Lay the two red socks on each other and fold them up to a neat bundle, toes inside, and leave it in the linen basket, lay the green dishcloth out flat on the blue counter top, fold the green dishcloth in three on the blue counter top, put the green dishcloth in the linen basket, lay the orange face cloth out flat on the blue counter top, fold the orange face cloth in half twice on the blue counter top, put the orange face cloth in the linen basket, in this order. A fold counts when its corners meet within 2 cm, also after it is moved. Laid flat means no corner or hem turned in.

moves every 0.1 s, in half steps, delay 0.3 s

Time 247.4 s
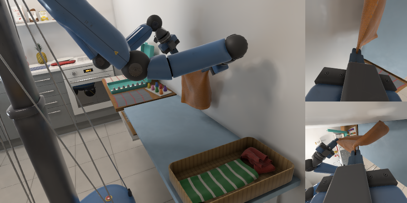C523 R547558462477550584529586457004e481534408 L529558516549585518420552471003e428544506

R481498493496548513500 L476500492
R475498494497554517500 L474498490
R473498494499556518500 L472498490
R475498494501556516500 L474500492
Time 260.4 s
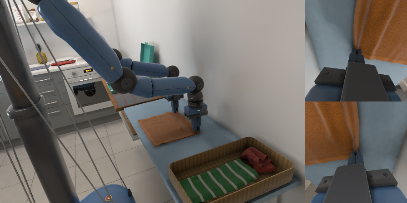C523 R536628454501600501594498534005e461552421 L517628509502600501406502466005e436548507

R428452471507500483500 L426452472507500483500
R422468468507500481500 L420468469507500481500
R426480470507500481500 L424480470505500481500
R442490477506500485500 L440490478506500485500
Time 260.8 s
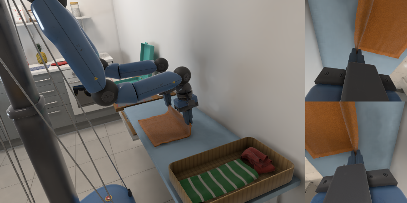C523 R524615450512599505593487534005e441559412 L504614504513599505407514466005e414557505

R465498485503500491500 L461498486505500491500
R487502494 L485502494
hold
hold
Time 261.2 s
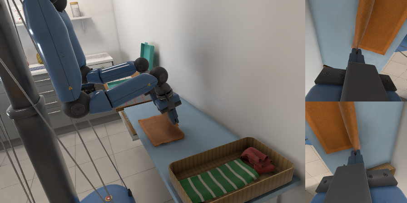C523 R509611444525596509591474533005e423561404 L490610498525596509409527467005e396561505

hold
hold
hold
hold
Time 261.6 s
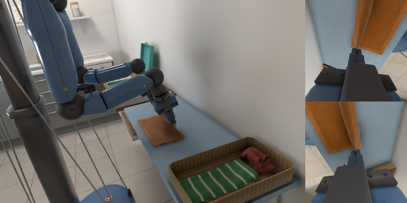C523 R509611444525596509591473533005e422561404 L490611498525596510410527467005e396561505

hold
hold
hold
hold
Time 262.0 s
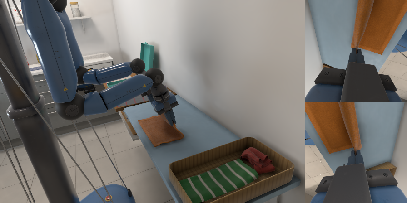C523 R509611444525596509591473533005e422561404 L489611498525596510410527467005e396561505

hold
R483512493503500493500 L485512492501500494500
R467526485504500487500 L467528485504500489500
R454540481504500485500 L454542481506500487500
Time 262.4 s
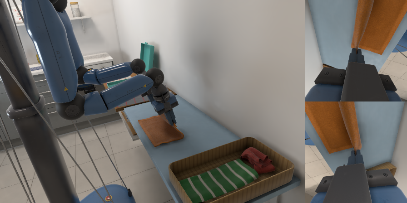C523 R509611444525596509591473533005e422561404 L489611498525596510410527467005e396561505

R448550480504500487503 L450550480504500487510
R459556482 L459556484
R476552490502500498519 L476554490499500496519
R489538496 L489538496500500500500
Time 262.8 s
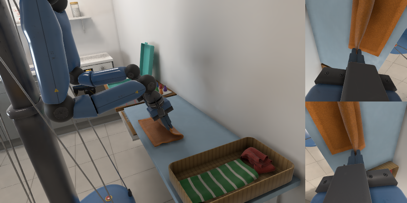C523 R502618441533594512588465532005e409559397 L482618495532594513412535468005e384561508

R493524497498500502520 L493522497499500504520
R493510497496500511500 L493510497496502511500
R491502497493500521500 L491502497493502519500
R491500497490500528500 L491500495490500528500
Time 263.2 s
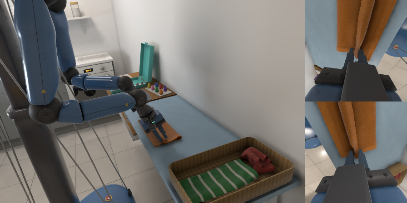C523 R496628438535593512588463532030e406559396 L477628493534593513413537468030e381561508

R489502496489500530500 L489502496489498530500
R481502493490500528500 L483502493488500528500
R472502490492500526500 L474500490490500526500
R466502487493500519500 L464502488493500519500
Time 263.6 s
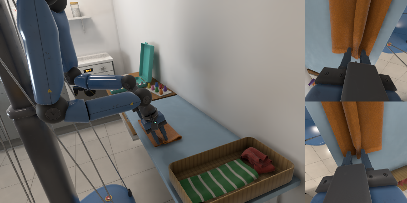C523 R494629438519598507592480533030e414560400 L475629492519598507408520467030e388561506

R459500486494500513500 L459500486496500513500
R455494485497500507500 L457494485
R457486487500502502500 L459488486
R471468497500506502500 L469468495498500500500
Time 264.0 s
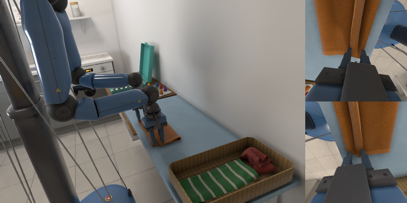C523 R488629436502600501594498534030e415560400 L469629490502600500406502466030e389561506

R484452513500516500507 L480450511494500499507
R493456542500538500500 L487452543487500496500
R500468571500560502514 L489464571483500495514
R502476589500574502500 L488472585479500493500
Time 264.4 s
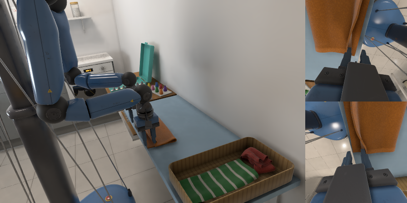C523 R481624434500600500595500530030e410559397 L461624488501600499406500466030e382561508

R501482593500580500506 L489474591478500491516
R501484595500582500500 L489474591478500491500
R501482595500582500507 L489476591478500491507
R501482593500580500500 L489476593478500491500
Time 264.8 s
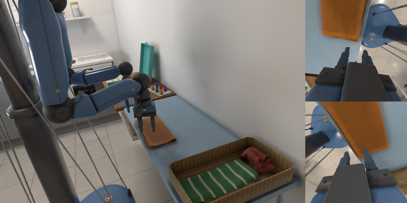C523 R480617450500600500599500484050e419561400 L458616503505599485406500466050e375560505

R500482589502578502503 L489476591479500493503
R502486575502564502500 L492482574483500495500
R501490553500546500500 L494488552487500496500
R500494526500524500500 L496494527
